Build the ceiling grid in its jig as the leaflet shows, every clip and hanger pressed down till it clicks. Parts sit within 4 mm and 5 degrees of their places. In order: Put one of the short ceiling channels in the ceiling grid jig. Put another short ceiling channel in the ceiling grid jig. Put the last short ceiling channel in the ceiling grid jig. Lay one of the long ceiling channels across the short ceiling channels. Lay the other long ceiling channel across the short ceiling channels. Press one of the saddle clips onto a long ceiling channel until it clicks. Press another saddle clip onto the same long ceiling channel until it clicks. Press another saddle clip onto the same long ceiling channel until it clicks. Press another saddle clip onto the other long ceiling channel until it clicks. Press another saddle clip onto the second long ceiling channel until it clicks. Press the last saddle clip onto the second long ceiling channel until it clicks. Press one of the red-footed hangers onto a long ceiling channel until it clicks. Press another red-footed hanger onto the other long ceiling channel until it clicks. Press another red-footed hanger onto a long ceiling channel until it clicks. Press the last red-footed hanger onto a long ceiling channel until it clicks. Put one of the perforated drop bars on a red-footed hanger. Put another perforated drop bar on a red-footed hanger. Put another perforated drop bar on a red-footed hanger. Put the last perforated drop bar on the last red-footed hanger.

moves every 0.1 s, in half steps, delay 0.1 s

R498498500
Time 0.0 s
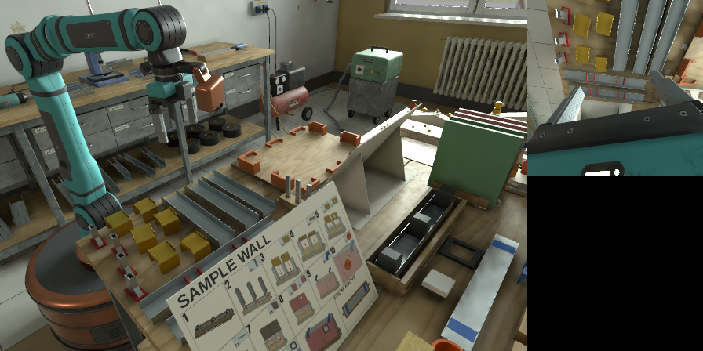C532 R447585434500600500541500591110

B502505500
B506517500
R500498504 B512533500
B517545500
B519550500
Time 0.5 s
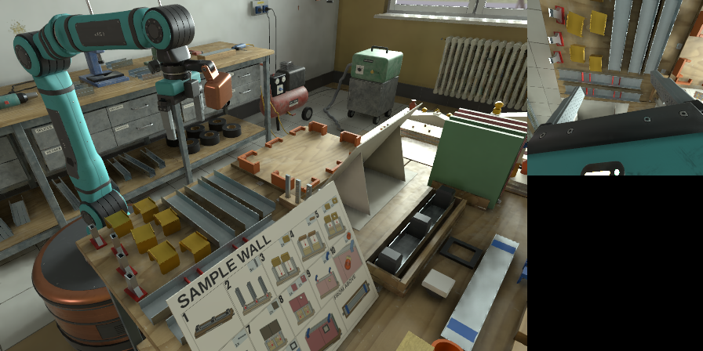C532 R455585443500600500541500591110

B518547500
B514537500
B507520500
hold
hold
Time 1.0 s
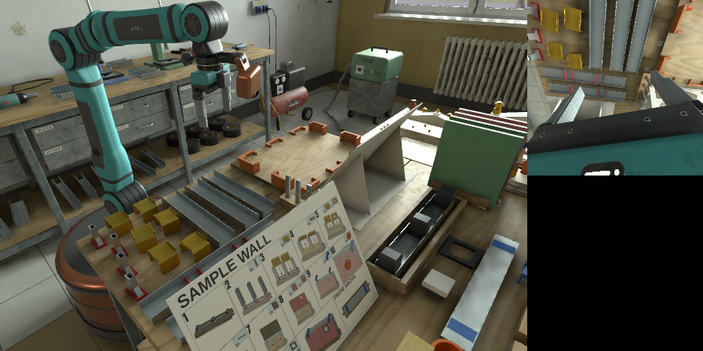C532 R467585455500600500541500591110

hold
hold
hold
hold
R492512501500500500463
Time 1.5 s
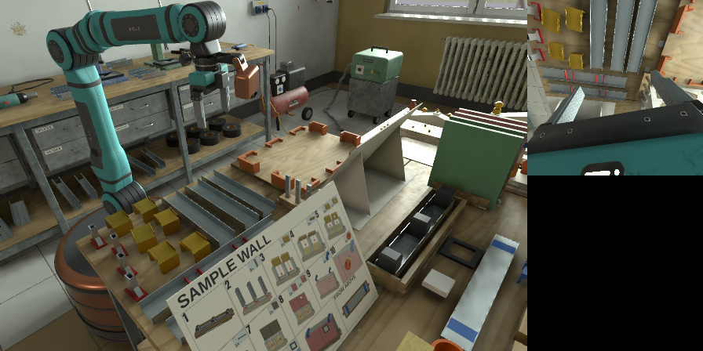C532 R466585454500600500541500591110

R486528500500502500500
R475556497500506500500
R465578496500512500500
R455602495500518500500
R449618494500522500500
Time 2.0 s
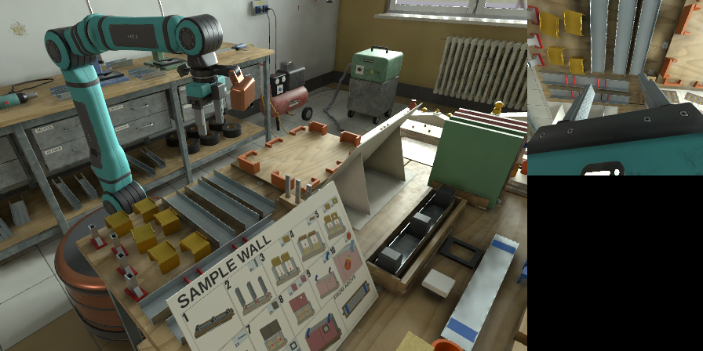C532 R462596453500600500546500589073

R445626495500524498500
R445630493498526498500
R445630493498526500500
R445630495498526500500
R445630495500526500500
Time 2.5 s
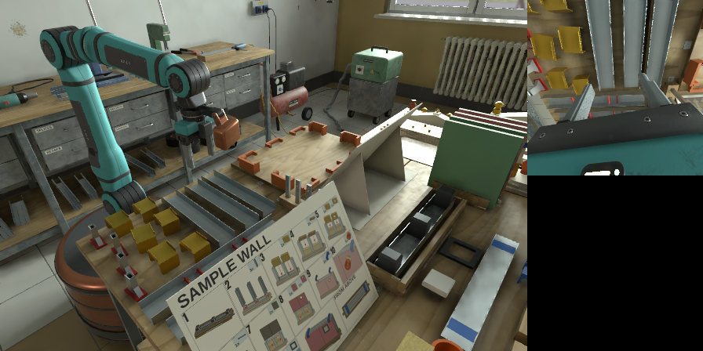C532 R452621452500600500560500580073

R447630494500526500500
R451624496500522500500
R459612495500518500500
R469592498
R482568498
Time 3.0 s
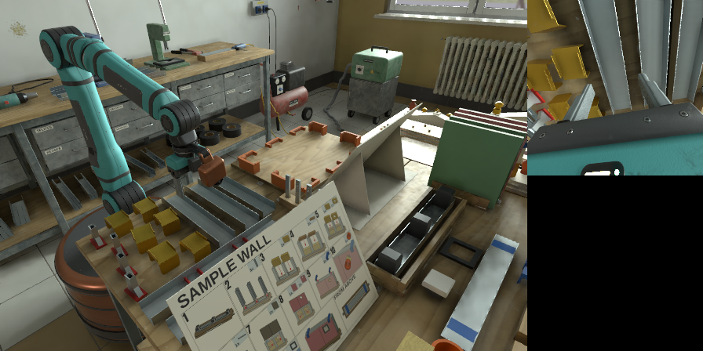C532 R444643451500600501570500571073

R490542501
hold
hold
hold
hold
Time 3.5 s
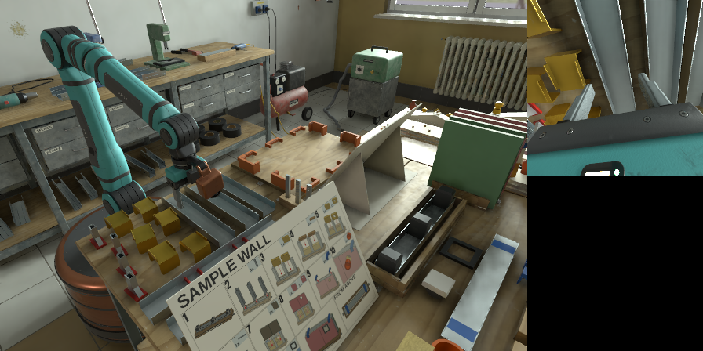C532 R442650451500600500571500570073

hold
hold
R498496500
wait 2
R498512502
R498530502
R498558502498502500500
R498574500
R498576500
R498566500
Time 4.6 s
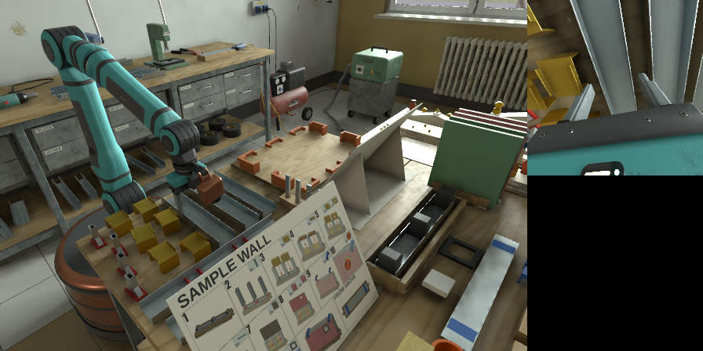C532 R442657451500600500572500570073

R498542500
hold
hold
R498500502500500498460
R500498502500500498460
